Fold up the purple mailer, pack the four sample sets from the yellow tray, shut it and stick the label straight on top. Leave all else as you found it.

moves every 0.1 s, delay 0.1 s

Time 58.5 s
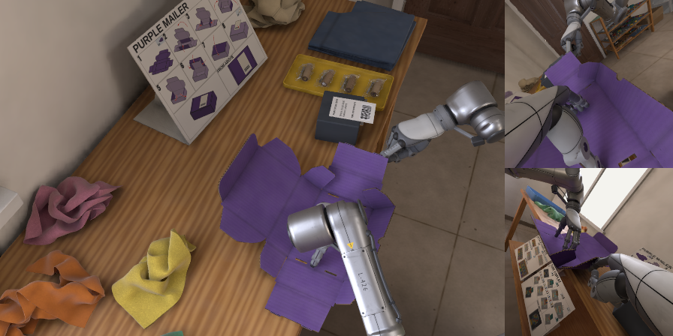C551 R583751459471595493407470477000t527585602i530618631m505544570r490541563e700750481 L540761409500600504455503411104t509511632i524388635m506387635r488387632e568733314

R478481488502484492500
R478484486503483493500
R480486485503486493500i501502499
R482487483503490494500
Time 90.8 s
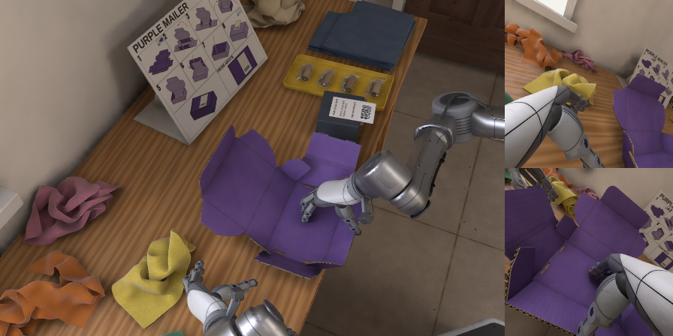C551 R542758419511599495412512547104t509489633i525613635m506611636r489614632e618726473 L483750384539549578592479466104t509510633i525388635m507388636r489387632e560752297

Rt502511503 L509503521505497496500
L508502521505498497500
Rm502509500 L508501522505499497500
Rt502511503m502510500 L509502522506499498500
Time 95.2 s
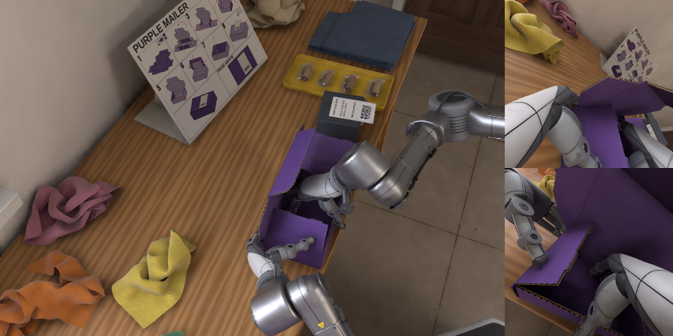C551 R534758422514599492412516545104t509492634i525613635m507621633r489614632e616724472 L515746406557524579579456457104t509510632i525387635m506386636r489381630e570762305

Rm498488503 L504501503499488503500i499500500r499514503
Rm498488502 L503504502504493504500r500514503
Rt502515503 L502506501507497505500i500501500r500514503
Rm499490502 L502508499509499505500r500514503
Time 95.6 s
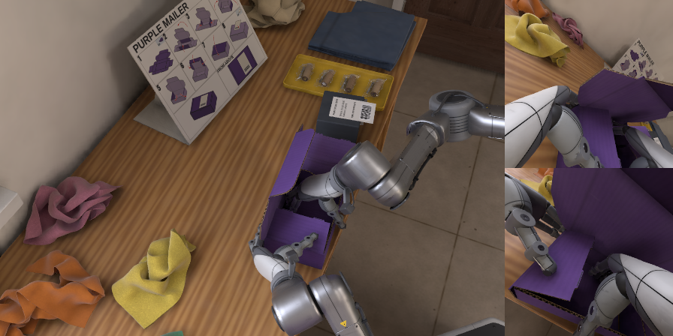C551 R534758422514599492412516545104t509492634i525613635m506614635r489614632e616724472 L516747407545525586586462466104t509510632i524387635m506390635r488385631e576767305

L502509499509500505500m500501501
L502511500509501505500m500500501
Rt502513503 L503511502508501505500m500499500r500511502
L504512504507500504500m500499500
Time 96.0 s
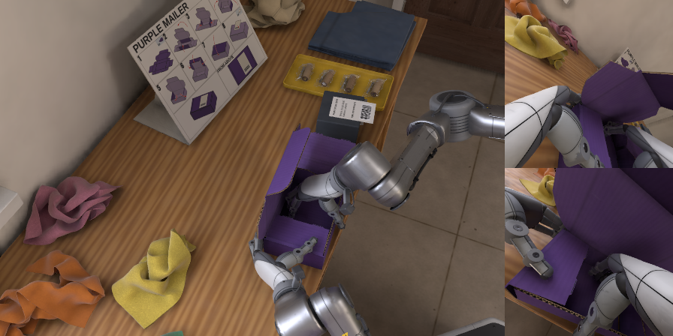C551 R534758422514599492412516545103t509494634i525613635m506612635r489613632e616724472 L516749406544517588588472462103t509508633i525388635m507390636r488388632e582771304

Rt502512503m500494501 L504514505505500504500m500498499r501510502
Lr502509502
L505514505m500498500
Rt502514503m501495501 Lm500499500
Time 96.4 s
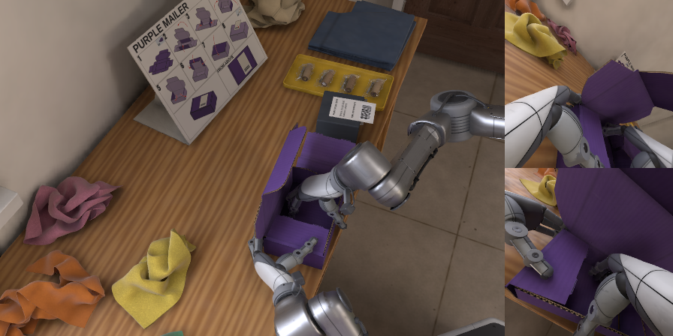C551 R534758422514599492412516545104t509491633i525613635m506611635r489614632e616724472 L516748407544513589588474460104t509509633i525388635m507388635r488388632e583772305

Rt502514503m501496501 Lr501508502
Rt502513503
Rm501497501
Lr500508501
Rm501498501
Rt502511502 Lr499507501
Rm501499501
hold
Rt501509502m501500501
Rt501508502m501501501 Lr500506502
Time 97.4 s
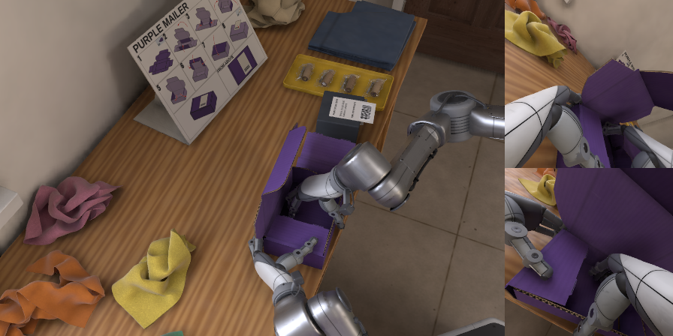C551 R534758422514599493413515546101t509495634i525613635m506610635r489614632e615724472 L516749407544513589588473460104t509509633i525388635m507388635r489388631e583772305

hold
Rt501508502m501502501
Rt501507502
Rt501507501 Lr499506502
Rt501507501m501503501 Li499502500
Rt501506501 Li499503501
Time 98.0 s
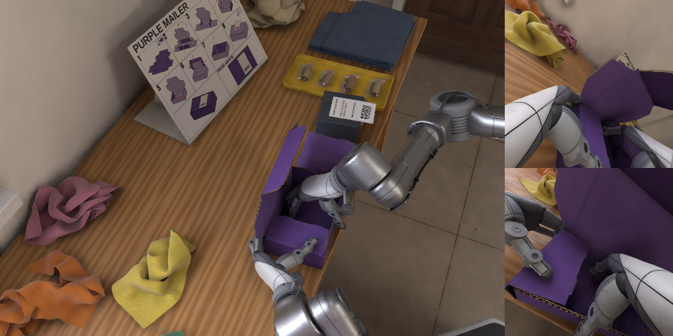C551 R534758422514599493413515546102t509494634i525613635m506610636r489613632e615724472 L516749407544513589588473460104t509509633i525388634m507388635r489387632e583772305

Rt500503501m501504501 Li499504501
Rt500501500m501505500 Li500505502r500506501
Rt500501500m501506500 Li500506502
Li500506502r500505501
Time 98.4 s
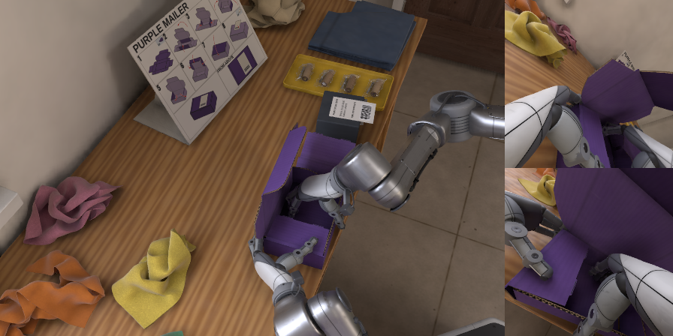C551 R534758422513599493413515546102t509493633i525613635m506610636r489613632e615724472 L516749407544513589588473460104t509509633i524390636m507388635r489388632e583772305

Rt500501500m501507500 Li500506501
Rm501508500 Lr499504501
Lr499503500
Rm501509499 Li500503501
Rm501510499 Li500504501
Lr499503501
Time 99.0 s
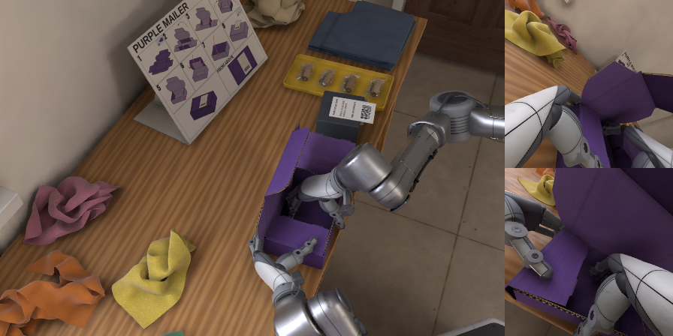C551 R534758422513599493413515546102t509493633i525613635m506610636r489613632e615724472 L516749407545512589588473460102t509509633i525394636m507388635r489388631e583772305

Rm501511499 Lr500502501
hold
Rm501511499 Li499504501
Rm502512499 Lr499502501
Li499505501
Rm502513499 Lr499501500
Lr500501500
Rm502514499 Li500505501
hold
Rm502514499
Lr500501500
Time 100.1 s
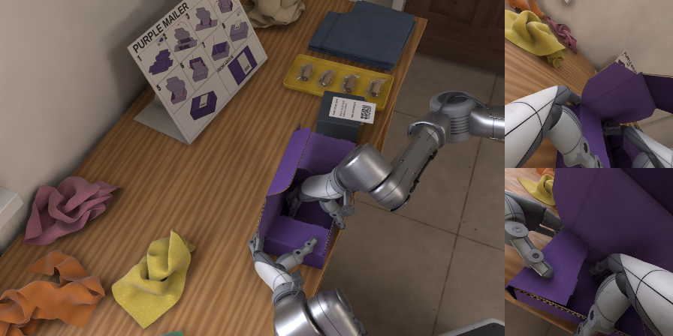C551 R534758422513599493413514547103t509493633i525613635m507612636r489613632e615724472 L516749407545512589587473460101t509509633i524396637m507388635r489388631e583772305

Rm501514498 Li499505501
Li499506501r500500501
hold
Lr500501500
L504513504r500500499
Rm501510499 Li500506501
hold
Rm501508499
hold
Rm501507500
Rm501506500
hold
Rm501505500
R502505501
R503500500m500504500
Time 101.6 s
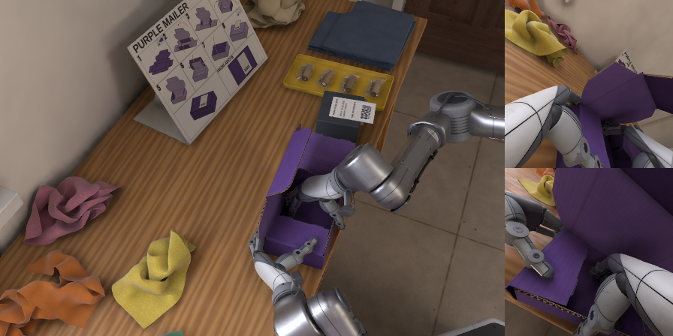C551 R534758422513599493413514546104t509493633i525613635m507616635r489613632e615724472 L516749407545512589587473460101t509509632i525397637m507388635r489387631e583772305

R504495499m500503500
R505490498t500499500m500501500 Li499506501
R510478496499498499500t499497500m500496500
R516465493500494499500t500498500i500498500m500494500r500499500e497482507
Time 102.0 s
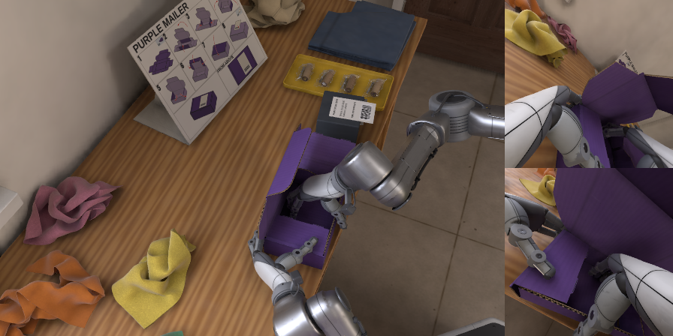C551 R535756421515599492413517546104t509493633i525613635m507619635r489613632e615723472 L516749407545512589587472460101t509510632i525398637m507388635r489387631e583772305

R520457492500491499500t501507501i500494501m500491500r500496500e497467514
R522455493499490500500t502512500i500491500m500490500r500493500e499458518
R522463508497491502500t502512500i500490500m500490500r500491500e514459531 Li499505501
R522476529493491505500t502510500i500491500m500490500r500490500e535479542
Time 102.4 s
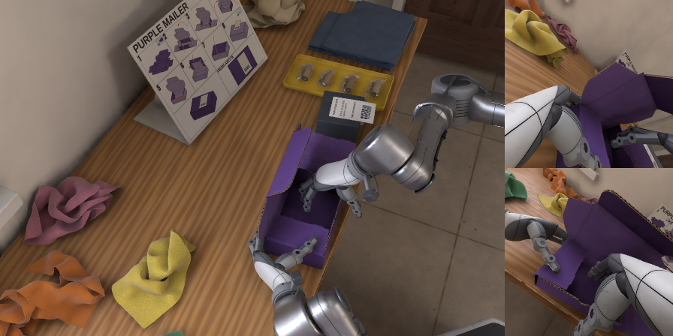C551 R542740418515599494409516537092t510499634i525606636m507609635r489609632e615712477 L516749407545512589587473460101t509510632i524398637m507388635r489387631e583772305

R521487547490492507500t501509500i500491500m500490500r500490500e553499548 Li499505501
R521493555488492508500t501505500i500490500m500489500r500490500e563517544 Li499505501
R520495557488492509500t501504500i500495500m500495500r500490500e566518538
R520496557488492509500t500503500i500496500m500495500r500496500
